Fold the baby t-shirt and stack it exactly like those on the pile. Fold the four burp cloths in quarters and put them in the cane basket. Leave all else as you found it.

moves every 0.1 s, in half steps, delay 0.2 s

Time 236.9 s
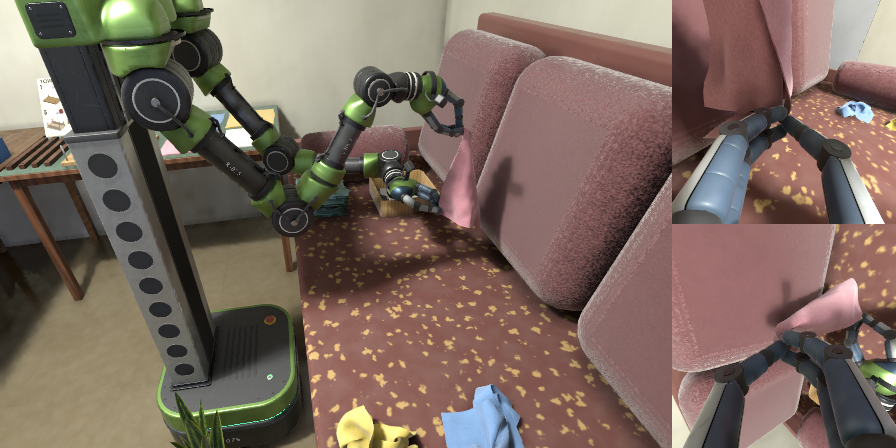C533 R567585483569572510433568472000t500495645i512507647m488502647e465624459 L560640481569514429428500431000t500506647i512495648m488497647e448625546

Lt500474483i500523488m500521488
hold
Lt500478486
hold
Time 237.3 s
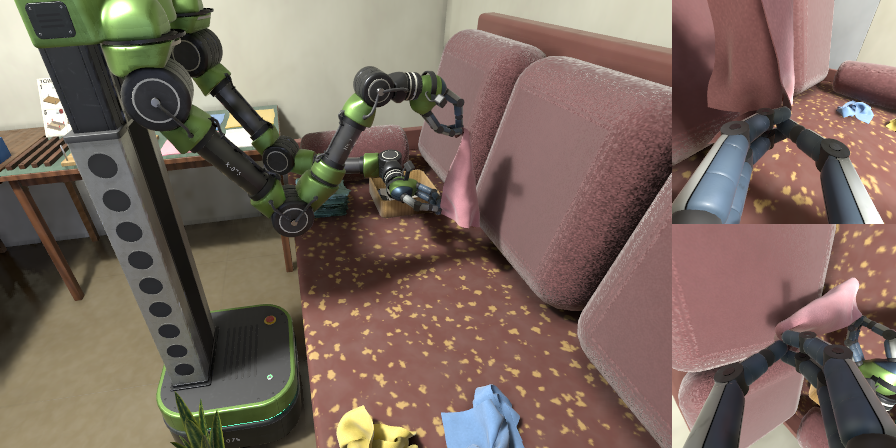C533 R567585483569572510433568472000t500495645i512507647m488502647e465624459 L560640481569514429428500431000t500500643i512499646m488501646e448625546

hold
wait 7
L492494506
L481488517
L472482526
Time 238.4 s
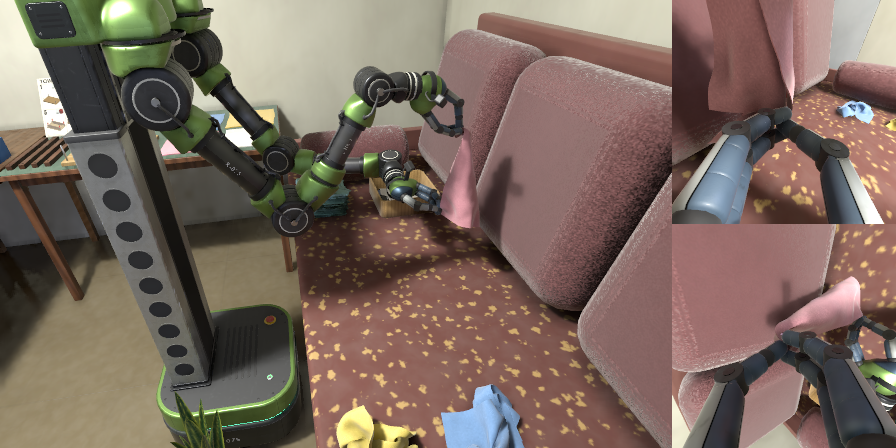C533 R567585483569572510433568472000t500495645i512507647m488502647e465624459 L560640481569514429428500431000t500500643i512500646m488501646e448625547

L468478532
L467476533
L467476533
L472482526
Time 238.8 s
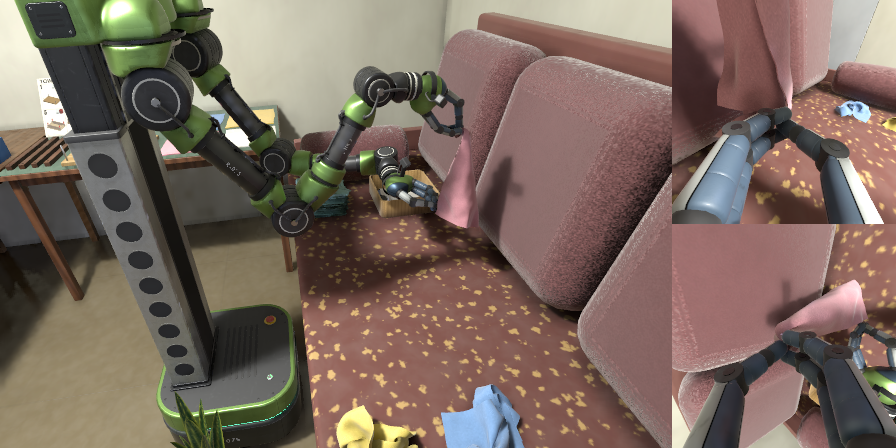C533 R567585483569572510433568472000t500495645i512507647m488502647e465624459 L556637485569514429428500431000t500500643i512500646m488501646e443629549

L481488517t500505502i500496501m500495501
hold
L496496502
Lt500499500i500502499m500501499
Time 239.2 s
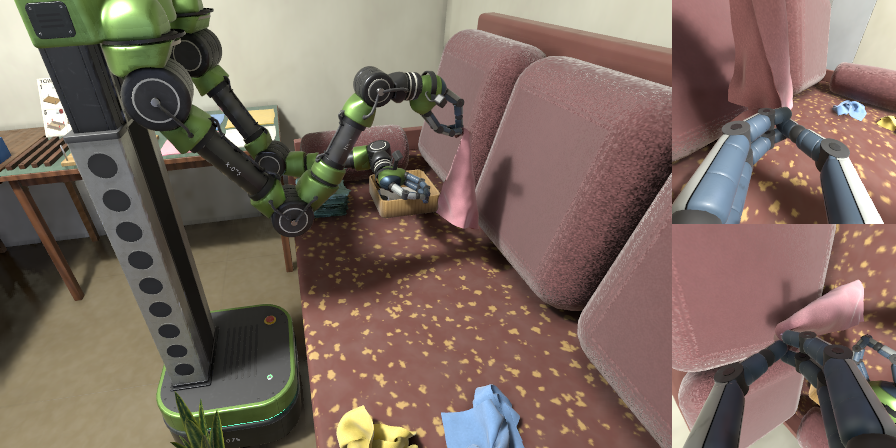C533 R567585483569572510433568472000t500495645i512507647m488502647e465624459 L552635489569514429428500431000t500502644i512497647m488498647e440631550

Lt500498499m500502499
Lt500501500i500501499m500500499
Lt500503501i500499500m500498500
Lt500503501i500499500
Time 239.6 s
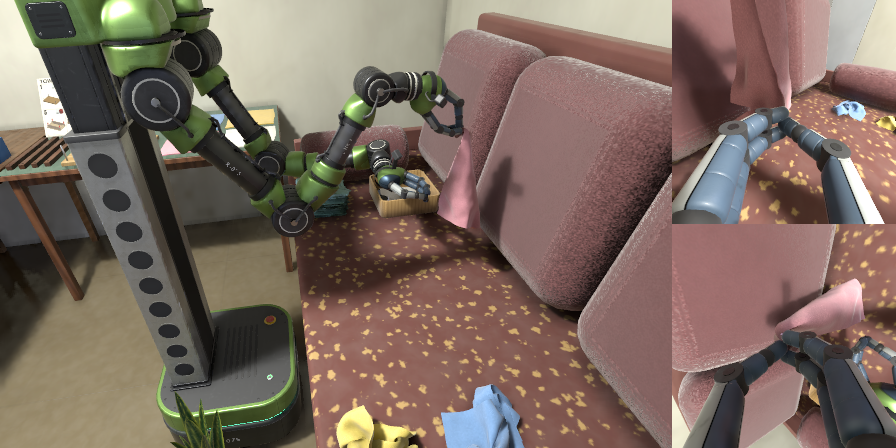C533 R567585483568572510433568472000t500495645i512507647m488502647e465624459 L552635489569514429428500431000t500502644i512497647m488498646e440631550

Lt500502500i500501500m500499500
Lt500501500
hold
Lt500501500i500501499
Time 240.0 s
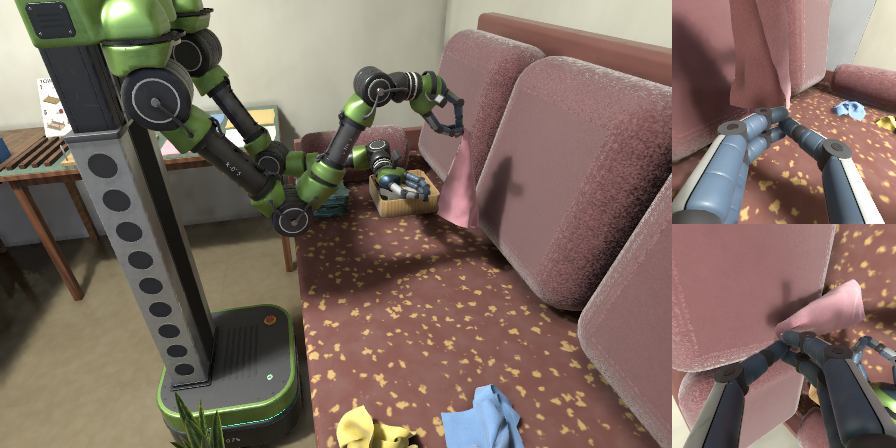C533 R567585483569572510433568472000t500495645i512507647m488502647e465624459 L552635489569514429428500431000t500503644i512497647m488497646e440631550

hold
hold
hold
hold
Li500500499
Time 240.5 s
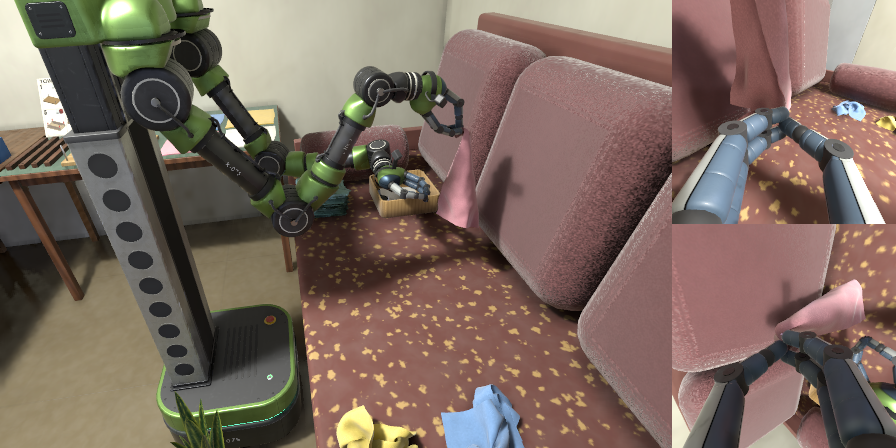C533 R567585483569572510433568472000t500495645i512507647m488502647e465624459 L552635489569514429428500431000t500503644i512497646m488497646e440631550

Li500499500
Lt500502500m500498500
hold
hold
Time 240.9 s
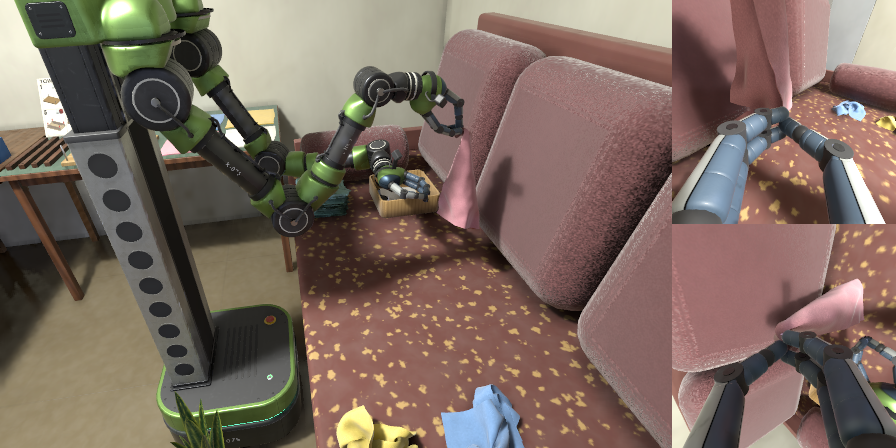C533 R567585483569572510433568472000t500495645i512507647m488502647e465624459 L552635489569514429428500431000t500503643i512496646m488497646e440631550

Lm500498501
hold
hold
hold
hold
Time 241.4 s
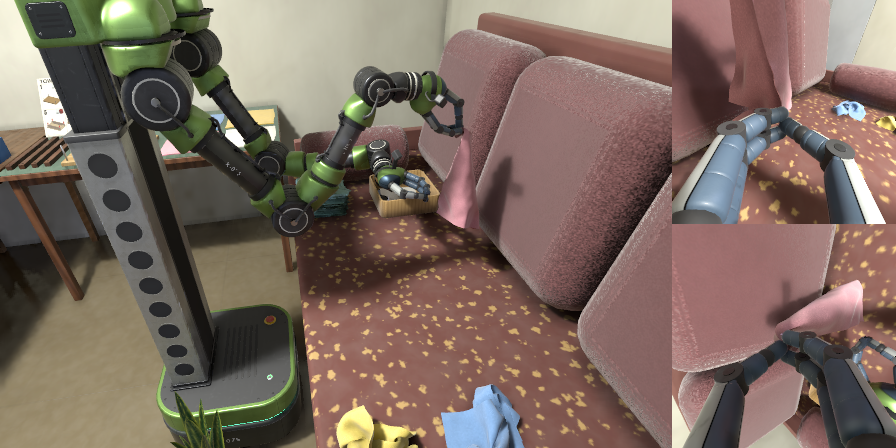C533 R567585483569572510433568472000t500495645i512507647m488502647e465624459 L552635489569514429428500431000t500504643i512496646m488496646e440631550

hold
hold
hold
hold
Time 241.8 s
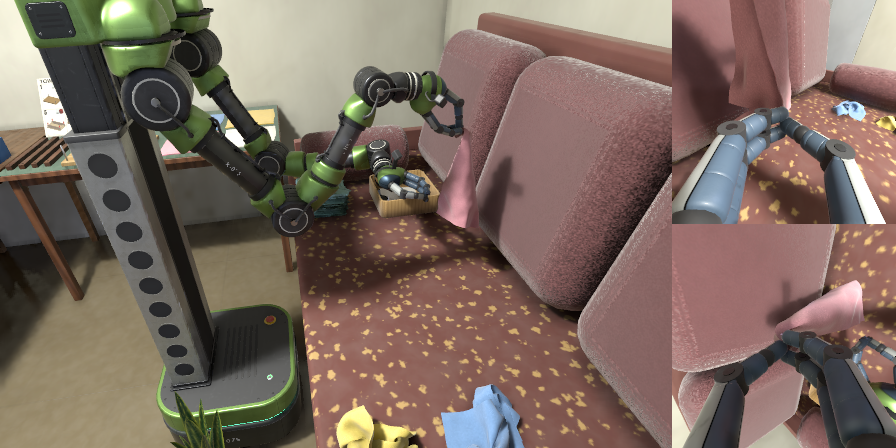C533 R567585483569572510433568472000t500495645i512507647m488502647e465624459 L552635489569514429428500431000t500504643i512496646m488496646e440631550

hold
hold
hold
hold
